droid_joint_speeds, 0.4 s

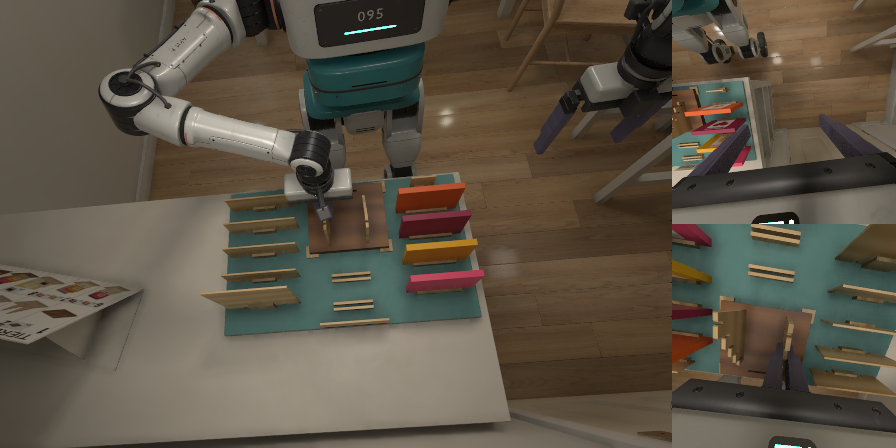R joints 102 38 -107 112 -85 78 -104, 410 -142 89, 0 0 -100, -6 -100 0, 6. L joints 142 58 -124 101 -63 97 -144, 419 336 280, 0 0 -100, 0 100 0, 128. Torso joints 376. Base. Camera 761 -97 888, -38 -3 -93, 12 99 -8

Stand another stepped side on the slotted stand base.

[-0.04, 0.00, -0.02, -0.01, -0.05, -0.04, 0.00, 1.00, 0.00, 0.00, 0.00, 0.00, 0.00, 0.00, 0.00, 0.00, -0.001, 0.000, 0.000, 0.000]
